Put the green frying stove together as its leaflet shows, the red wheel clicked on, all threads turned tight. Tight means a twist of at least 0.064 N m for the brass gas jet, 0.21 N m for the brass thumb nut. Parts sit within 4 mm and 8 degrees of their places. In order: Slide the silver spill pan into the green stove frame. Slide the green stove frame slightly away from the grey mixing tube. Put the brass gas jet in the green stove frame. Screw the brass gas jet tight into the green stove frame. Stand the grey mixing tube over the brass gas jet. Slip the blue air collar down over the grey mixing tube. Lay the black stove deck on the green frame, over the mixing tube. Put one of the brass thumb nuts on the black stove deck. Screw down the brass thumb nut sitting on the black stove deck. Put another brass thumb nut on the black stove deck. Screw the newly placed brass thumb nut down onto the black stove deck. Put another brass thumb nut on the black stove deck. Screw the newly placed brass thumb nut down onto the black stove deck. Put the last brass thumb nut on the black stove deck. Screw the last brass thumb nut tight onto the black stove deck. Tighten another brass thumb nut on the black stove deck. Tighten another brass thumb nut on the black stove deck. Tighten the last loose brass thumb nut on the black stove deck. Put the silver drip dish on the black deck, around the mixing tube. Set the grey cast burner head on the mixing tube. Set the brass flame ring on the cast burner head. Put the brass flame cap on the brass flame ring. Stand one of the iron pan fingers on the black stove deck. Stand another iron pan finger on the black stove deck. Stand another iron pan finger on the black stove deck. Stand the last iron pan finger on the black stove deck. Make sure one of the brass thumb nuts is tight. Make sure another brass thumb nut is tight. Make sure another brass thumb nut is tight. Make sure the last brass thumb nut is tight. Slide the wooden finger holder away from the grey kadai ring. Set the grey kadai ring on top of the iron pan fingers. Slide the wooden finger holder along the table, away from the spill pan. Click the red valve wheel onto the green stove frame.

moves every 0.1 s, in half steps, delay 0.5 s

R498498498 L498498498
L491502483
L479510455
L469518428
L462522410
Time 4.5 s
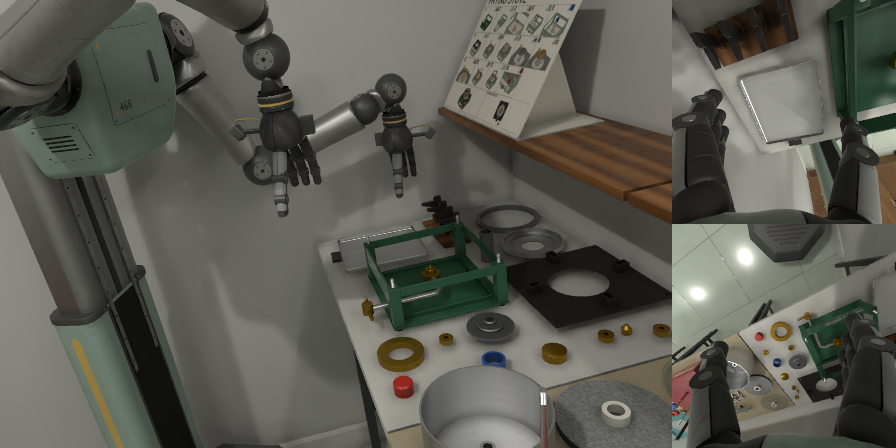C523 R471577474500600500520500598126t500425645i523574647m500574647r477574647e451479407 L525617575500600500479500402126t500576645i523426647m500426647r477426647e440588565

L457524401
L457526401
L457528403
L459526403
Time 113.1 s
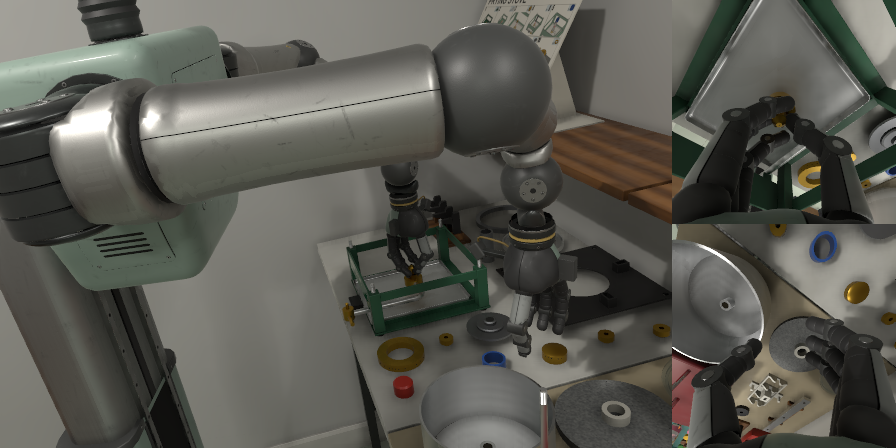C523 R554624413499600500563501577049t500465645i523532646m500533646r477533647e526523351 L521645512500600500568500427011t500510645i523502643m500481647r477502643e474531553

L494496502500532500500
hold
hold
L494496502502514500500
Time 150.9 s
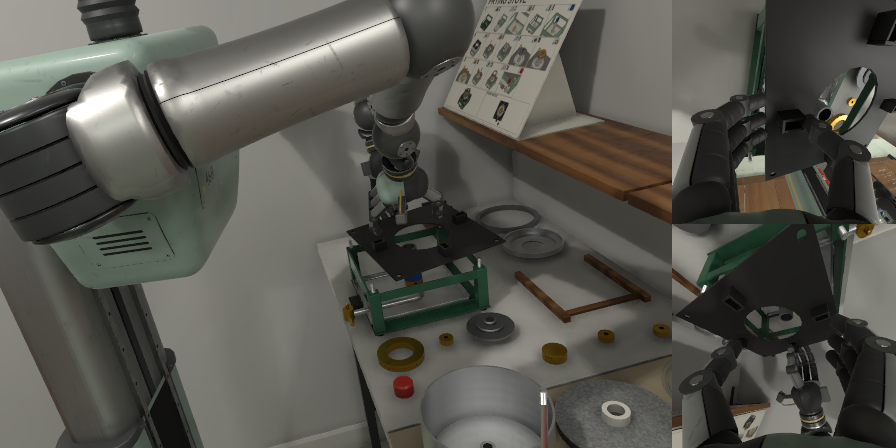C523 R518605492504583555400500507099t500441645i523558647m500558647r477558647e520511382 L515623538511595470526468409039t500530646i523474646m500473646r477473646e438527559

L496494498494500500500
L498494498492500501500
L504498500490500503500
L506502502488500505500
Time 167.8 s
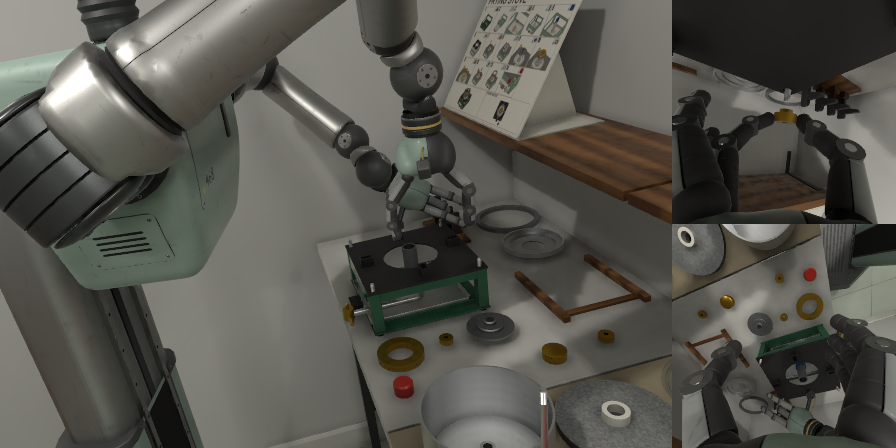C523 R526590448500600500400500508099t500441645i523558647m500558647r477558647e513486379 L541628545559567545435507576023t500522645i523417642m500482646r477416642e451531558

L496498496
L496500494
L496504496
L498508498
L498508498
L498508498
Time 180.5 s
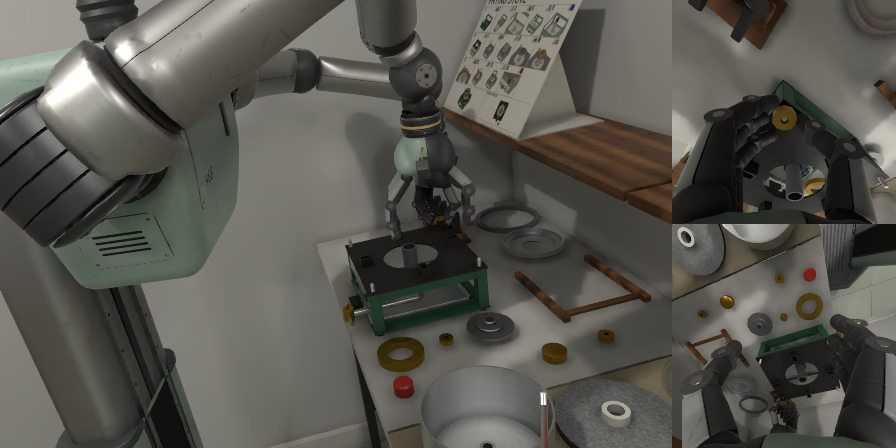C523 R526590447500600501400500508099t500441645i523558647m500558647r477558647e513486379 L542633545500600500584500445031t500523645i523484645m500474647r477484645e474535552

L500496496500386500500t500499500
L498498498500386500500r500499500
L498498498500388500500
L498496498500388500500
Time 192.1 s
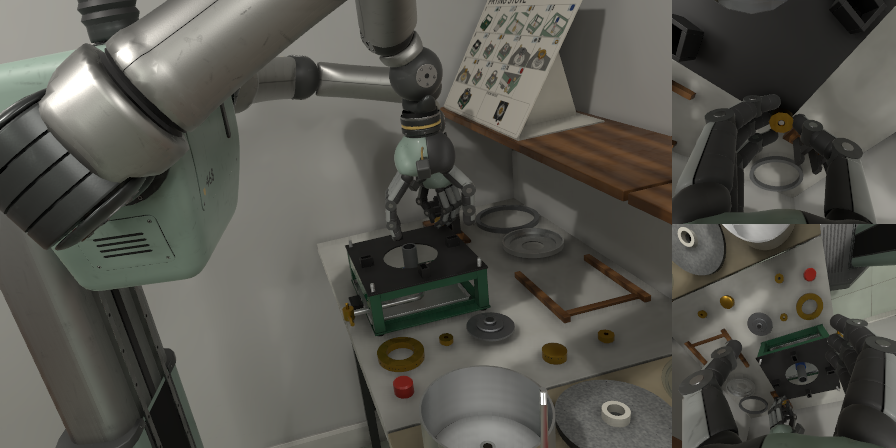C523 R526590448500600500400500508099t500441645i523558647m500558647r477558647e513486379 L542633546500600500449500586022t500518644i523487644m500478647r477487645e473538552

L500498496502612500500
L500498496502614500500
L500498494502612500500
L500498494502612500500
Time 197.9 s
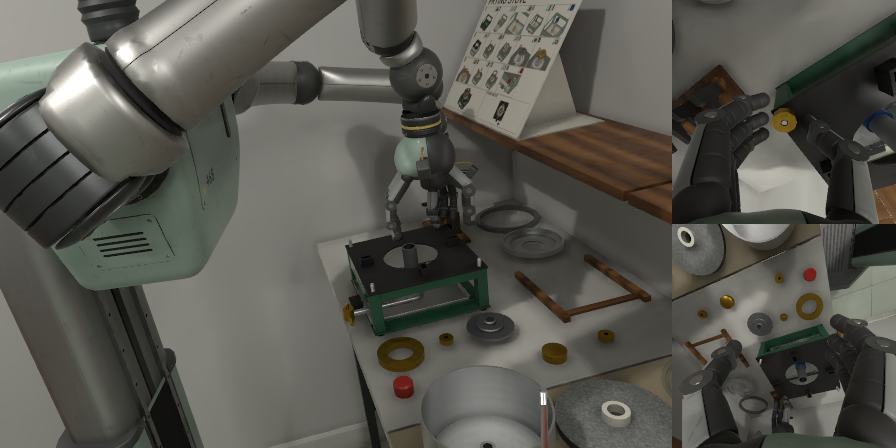C523 R526590448500600500400500508099t500441645i523558647m500558647r477558647e513486379 L543634545500600500455500411031t500525645i523478647m500477646r477478647e473541552

L498498498500592500500t500490496i500503498m500508498r500503498
L498498500502610500500t500489495i500504498m500509497r500504498
L496498500502612500500t500488496i500505499m500510498r500505499
L498498500500612500500t500489496m500510497e510494497
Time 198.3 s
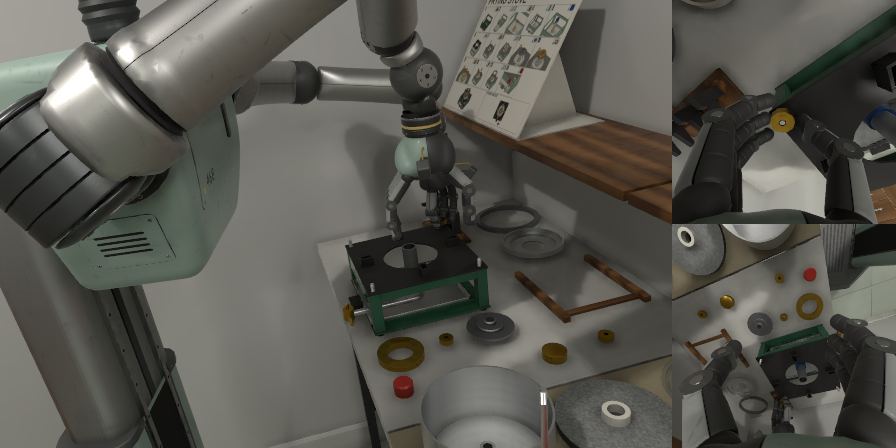C523 R526590448500600500400500508099t500441645i523558647m500558647r477558647e513486379 L542633545501600500449500414025t500520645i523483647m500478647r477483647e472541552

L498496502500612502500t500490497
L500496502502612500500m500512497r500502500
L500498500502612500500
L500498500502610500500
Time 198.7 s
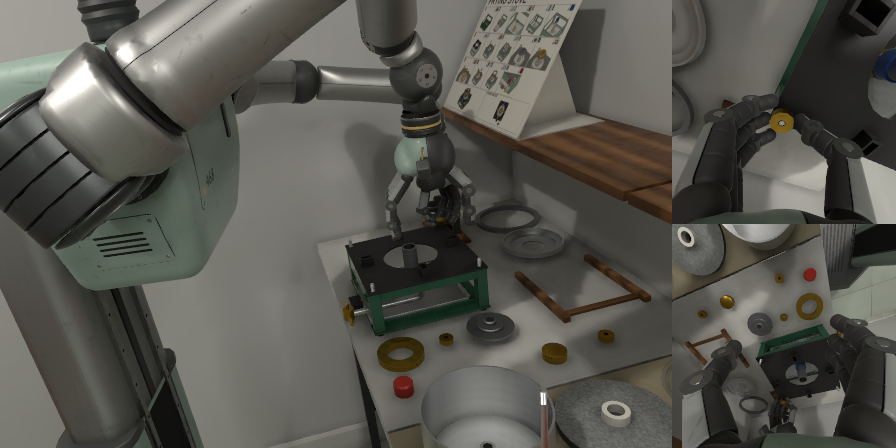C523 R526590447500600501400500508099t500441645i523558647m500558647r477558647e513486379 L542634545501600500406501466022t500518644i523486645m500478647r477486645e472540552

L502498500500612500500t500492497
L502498498500612500500m500510497r500499500
L502498498502612500500t500493497i500499500
L500498498502614500500t500493498m500509498
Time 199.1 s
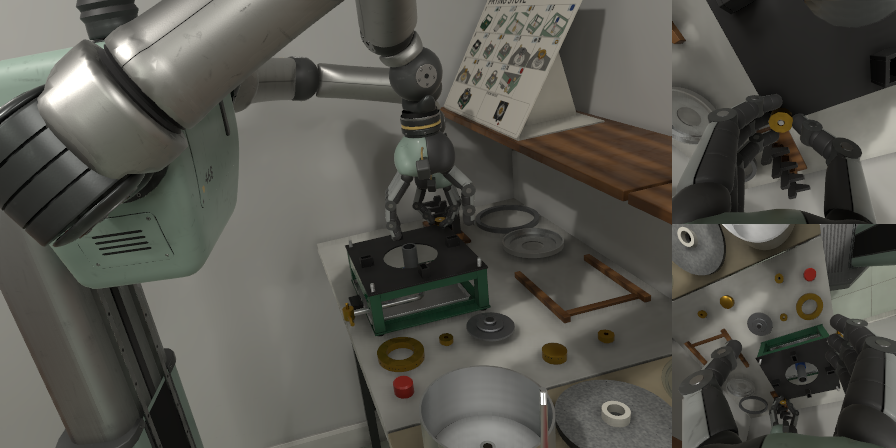C523 R526590448500600500400500508099t500441645i523558647m500558647r477558647e513486379 L542634546500600500412500548022t500517644i523489645m500478647r477489645e473539552

L500498496502614500500t500494498r500499500e508492499
L500498496502612500500m500511497
L500498496502612502500m500509497
L500498496502612502500m500511497
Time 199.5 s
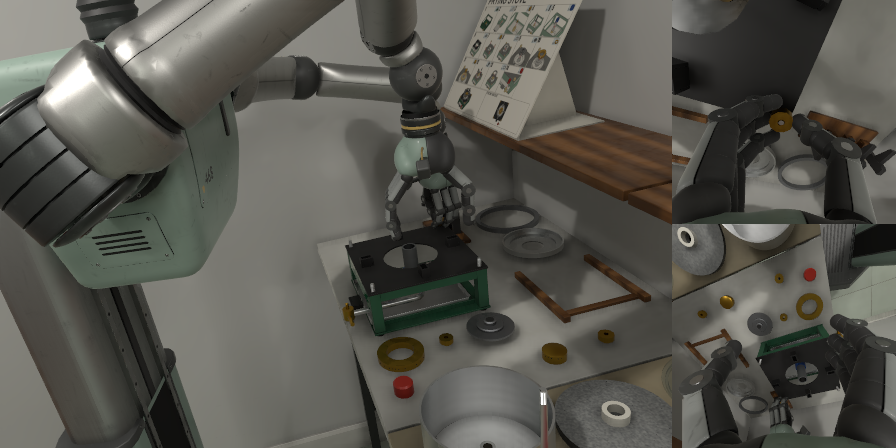C523 R526590448500600501400500508099t500441645i523558647m500558647r477558647e513486379 L542634546500600500468500595022t500518644i523489645m500478647r477489645e473539552

L500498496500614500500
L498498494500612500500
L498498494502612500500
L498498494502612500500
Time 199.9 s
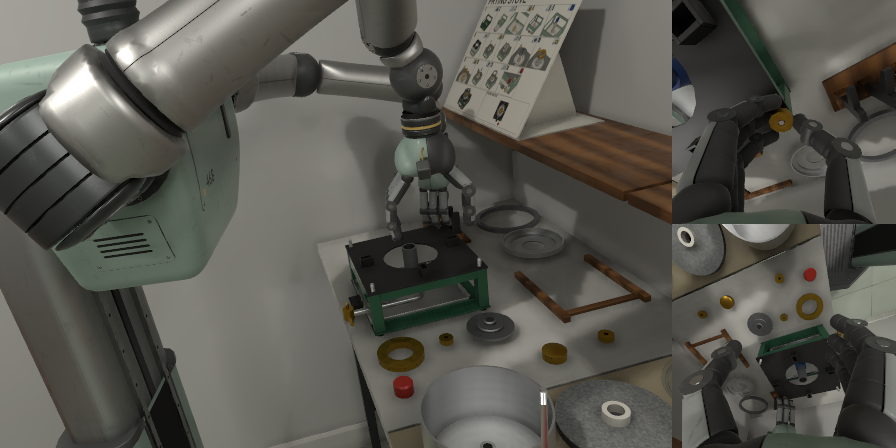C523 R526590447500600500400500508099t500441645i523558647m500558647r477558647e513486379 L543633546501600500559500581022t500518645i523488645m500478647r477488645e474537552

L498498496500612500500
L496498496500612500500e506490498
L496498496500612498500
L496500496500612500500m500510497
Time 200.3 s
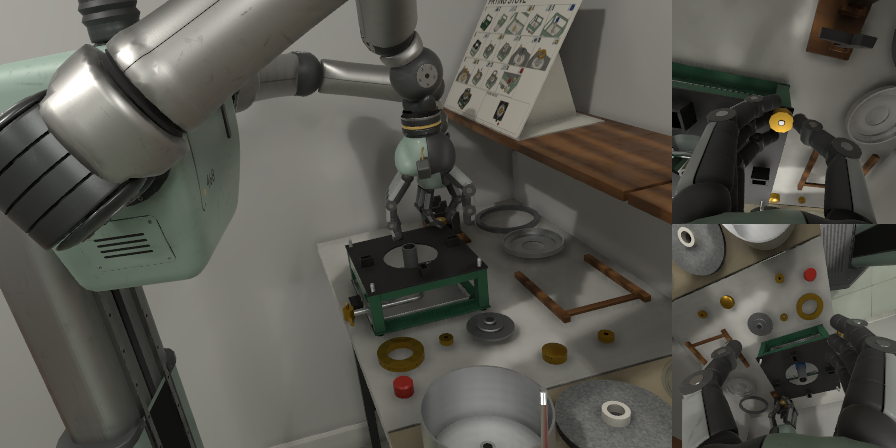C523 R526590448500600500400500508099t500441645i523558647m500558647r477558647e513486379 L543634546500600500600500509022t500518645i523488645m500478647r477488645e475537552

L496498496502604500500t500492497m500511497
L496498498500564500500
L496498498500522500500t500494498m500510497
Lt500497499i500498501m500509498r500498501
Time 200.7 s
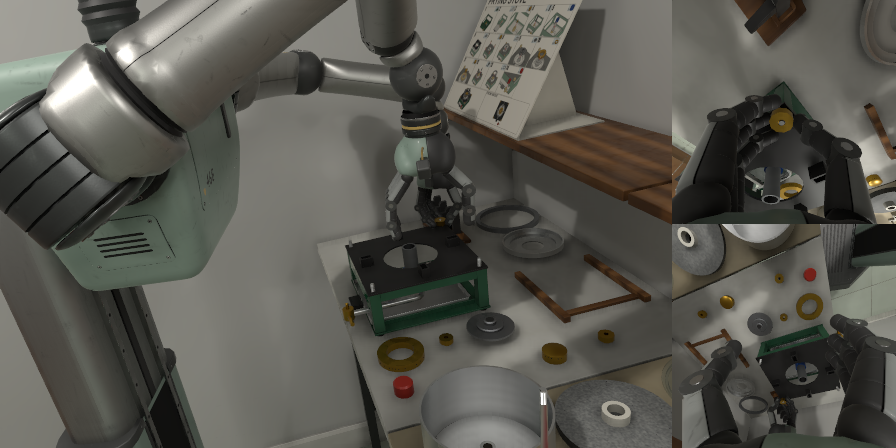C523 R526590448500600501400500508099t500441645i523558647m500558647r477558647e513485379 L543633545500600500572500431022t500518645i523488645m500478647r477488645e475535552

Lt500498500m500508498
Lm500506499
Lt500499500i500501500m500502500r500501500
Lt500500499i500501499m500499500r500501499
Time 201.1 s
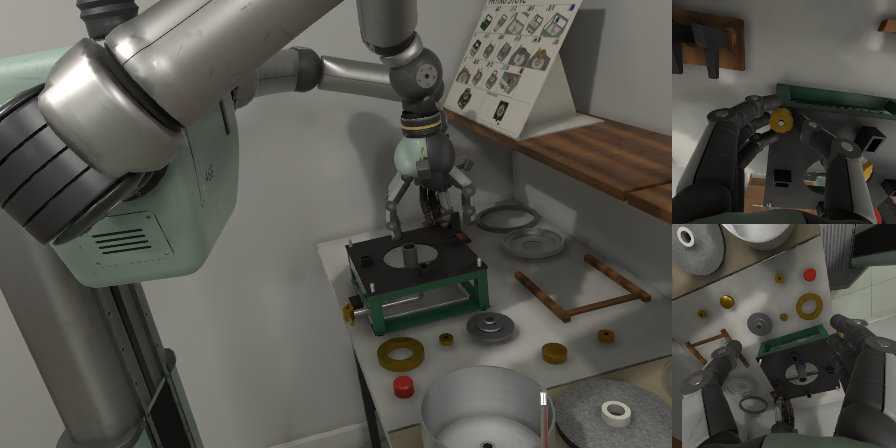C523 R526590447500600501400500508099t500441645i523558647m500558647r477558647e513485379 L543634545500600500520500402022t500518644i523488645m500478647r477488645e475534552

Li500500499r500500499
Lt500501499m500499499
Lt500501500i500498500m500499500r500498500
Lt500503500i500496500m500497500r500496500
Lt500508501i500490501m500494500r500491501
Lt500511500i500489501r500489501
Lt500511500i500491501m500497499
Lt500509500i500494501m500500499r500494501
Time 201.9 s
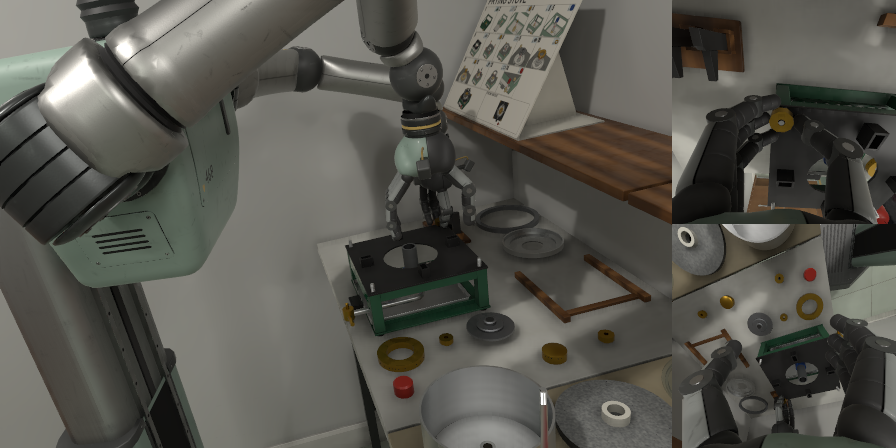C523 R526590447500600501400500508099t500441645i523558647m500558647r477558647e513485379 L543634545500600500520500402026t500520644i523487645m500476647r477487645e475534552

Lt500503501m500502500
Lt500499501m500502500
hold
L498498500t500497500
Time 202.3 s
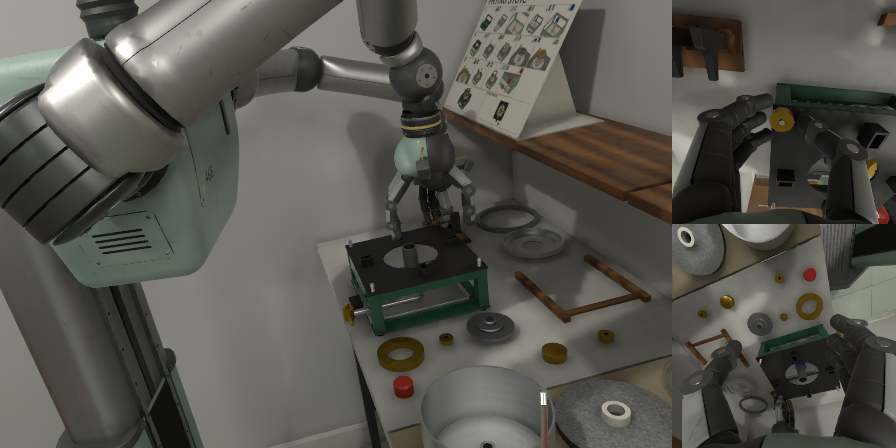C523 R526590448500600501400500508099t500441645i523558647m500558647r477558647e513485379 L542634545500600500520500402039t500528645i523477646m500471647r477477646e475534552

L498498502r500499500
L496494504
L496474502t500498500
L498454498t500499500
L498464496
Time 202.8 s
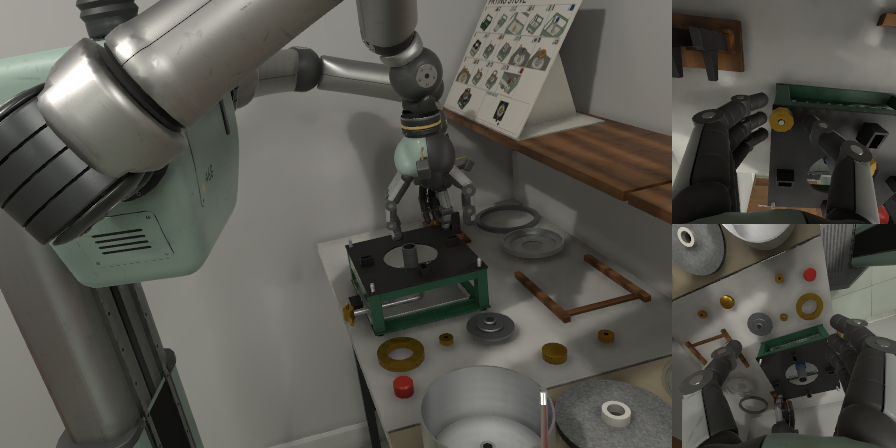C523 R526590447500600501400500508099t500441645i523558647m500558647r477558647e513485379 L543634545500600500520500402039t500530645i523474646m500473647r477474646e475534552

hold
hold
hold
hold
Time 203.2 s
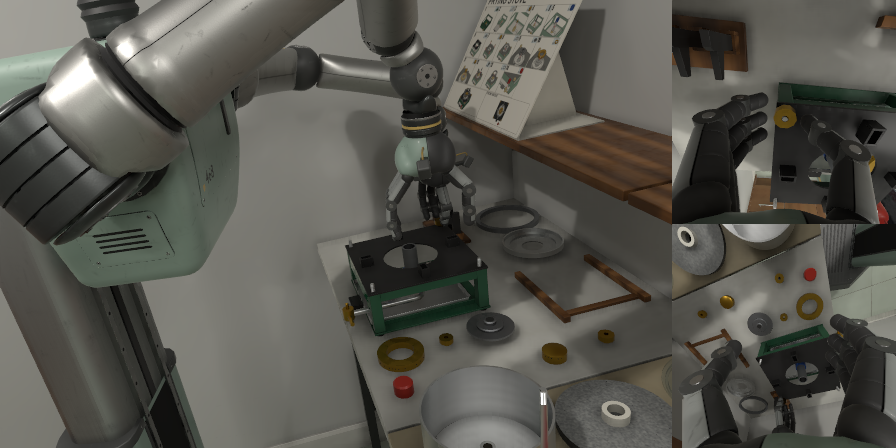C523 R526590448500600500400500508099t500441645i523558647m500558647r477558647e513485379 L543630546500600500520500402037t500528645i523474646m500473647r477474646e474534552

hold
R495498460 L494486464502506500500t500501500i500499500
R497500420 L491476428502514500500
R497500390 L489474397502520500500
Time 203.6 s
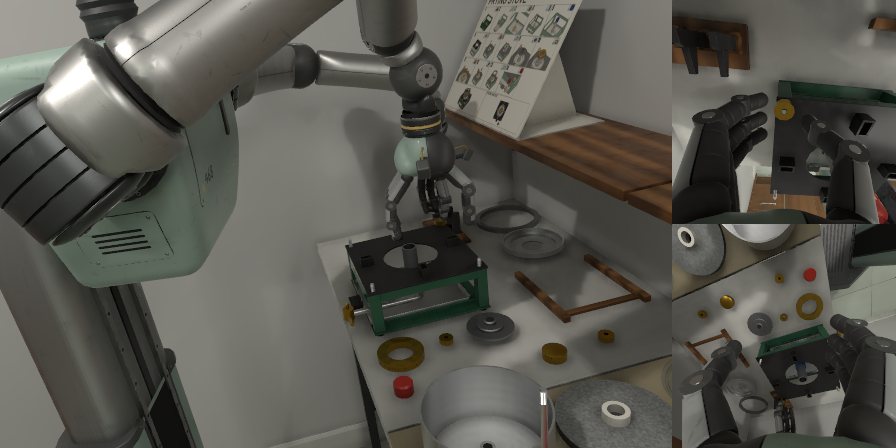C523 R526590447500600501400500508099t500441645i523558647m500558647r477558647e513485379 L543627546500600500520500402037t500528645i523474646m500473647r477474646e474532553

R494498376 L488480379502522500500e531492488
R494498374 L490488374500524500500e543476483
R494498382 L488494377498524500500e553476476
R493500402 L486502379498522500500e562482468
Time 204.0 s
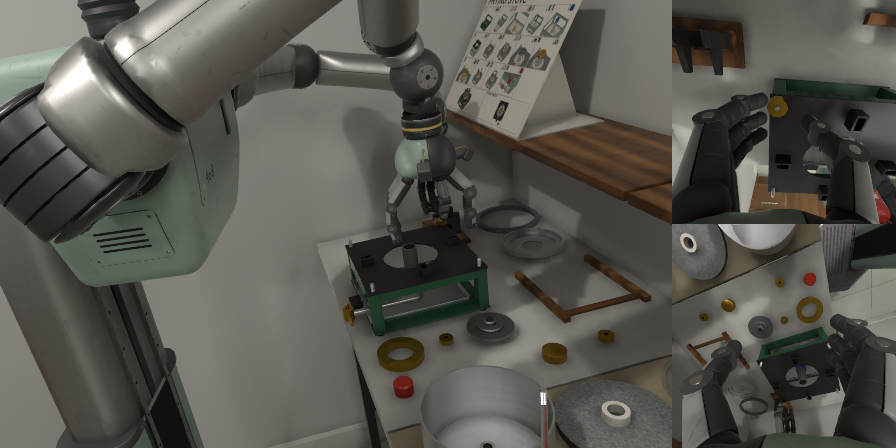C523 R526590440500600500400500508099t500441645i523558647m500558647r477558647e515484371 L542625539500600501515501401037t500528645i523473646m500473647r477474646e474532553

R493498424 L486508379498522500500e569484459
R497498458 L488510379498524500500e577488449
L486512379500524500500e578498441
L482516381500522500500
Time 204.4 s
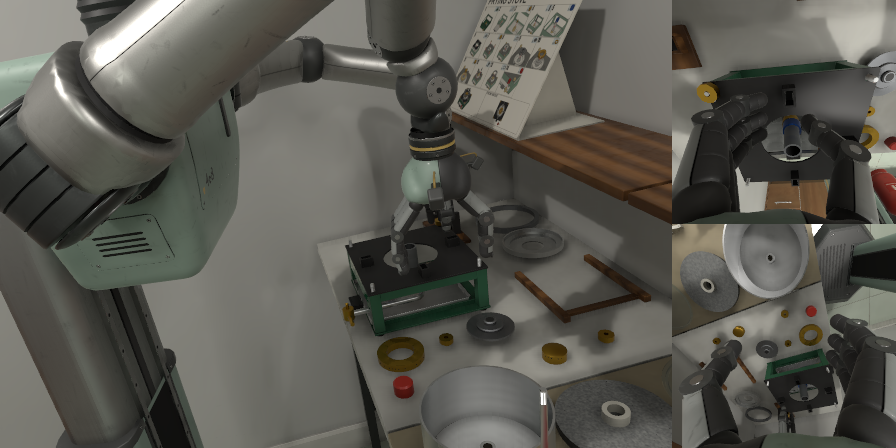C523 R526590413501600501400501508099t500441645i523558647m500558647r477558647e515482347 L540623512501600501497501400038t500529645i523473646m500473647r477474646e482529549

R496500500 L480522379498522500500
L478528381498522500500
L474532381498522500500
L472540386498522500500
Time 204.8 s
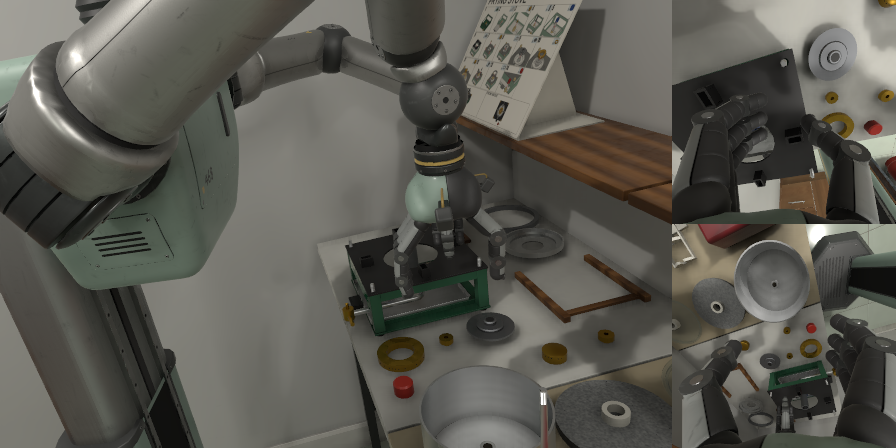C523 R525590403501600501400500508099t500441645i523558647m500558647r477558647e513481338 L538625485501600501480501402038t500529645i523473646m500473647r477474646e498526539

L473548390498522500500e552534404
L473560400500522500500
L478570413500522498500
L484572439498516500500
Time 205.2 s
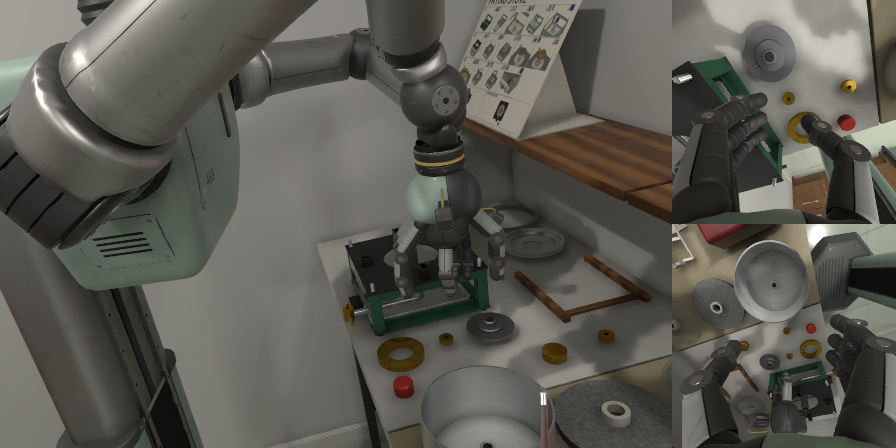C523 R525590403500600500400500508099t500441645i523558647m500558647r477558647e513481338 L534631459500600500463501407038t500529645i523473646m500473647r477474646e513532522

R498498500 L490560471500510500500
L495536490500506498500
hold
hold
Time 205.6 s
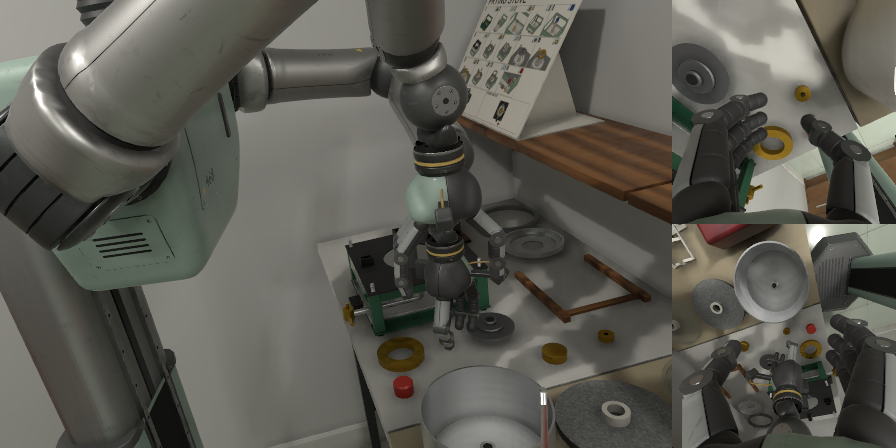C523 R525590403500600501400500508099t500441645i523558647m500558647r477558647e513481338 L529645437500600500448500415038t500529645i523473646m500473647r477474646e523541502

hold
hold
hold
hold
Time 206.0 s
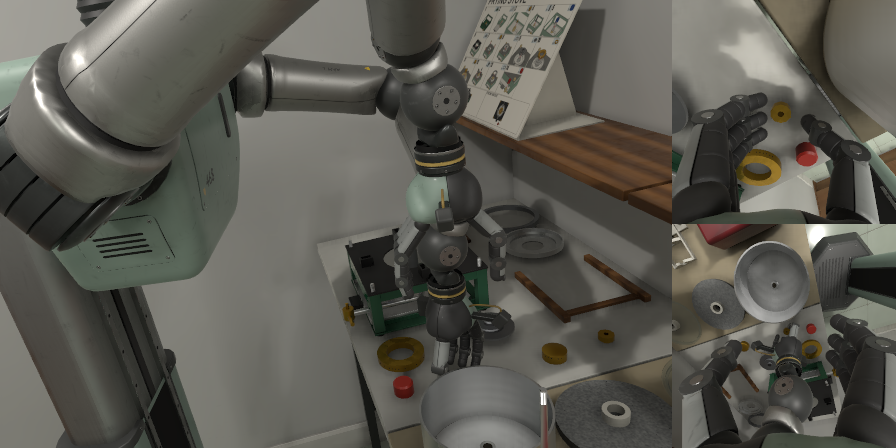C523 R525590403500600501400500508099t500441645i523558647m500558647r477558647e513481338 L528654432500600500444501417038t500529645i523473646m500473647r477474646e523547496

R496498502
hold
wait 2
L498504504
L499512508
